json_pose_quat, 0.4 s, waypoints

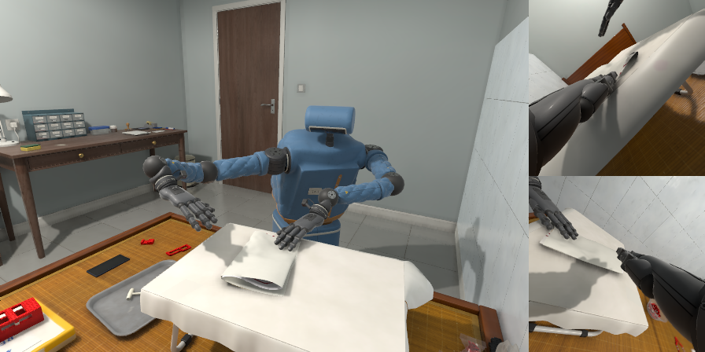R 624 -632 341, 20 14 -97, 80 55 24, 28, tips 58 103 74, 33 143 96, 6 153 102, -22 142 100. L 614 -295 217, 19 -28 -94, -51 79 -34, 28, tips 58 -103 74, 33 -143 96, 6 -153 102, -22 -144 97. Camera 1436 -623 732, -93 24 -28, 25 97 1
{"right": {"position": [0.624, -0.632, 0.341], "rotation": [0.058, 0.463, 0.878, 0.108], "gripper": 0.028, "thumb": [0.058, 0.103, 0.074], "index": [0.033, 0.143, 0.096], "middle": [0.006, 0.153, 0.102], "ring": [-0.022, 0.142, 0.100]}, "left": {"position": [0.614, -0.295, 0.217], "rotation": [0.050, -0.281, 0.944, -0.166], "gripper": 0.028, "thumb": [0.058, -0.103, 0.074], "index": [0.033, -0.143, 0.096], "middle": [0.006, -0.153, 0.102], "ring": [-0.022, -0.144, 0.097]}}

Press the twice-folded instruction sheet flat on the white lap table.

{"right": {"rotation": [0.058, 0.462, 0.879, 0.108], "gripper": 0.027, "index": [0.033, 0.142, 0.097], "middle": [0.006, 0.152, 0.102], "ring": [-0.022, 0.145, 0.096]}, "left": {"position": [0.614, -0.295, 0.232], "rotation": [0.044, -0.283, 0.946, -0.149], "gripper": 0.023, "index": [0.033, -0.142, 0.096], "middle": [0.006, -0.144, 0.111], "ring": [-0.022, -0.144, 0.098]}}
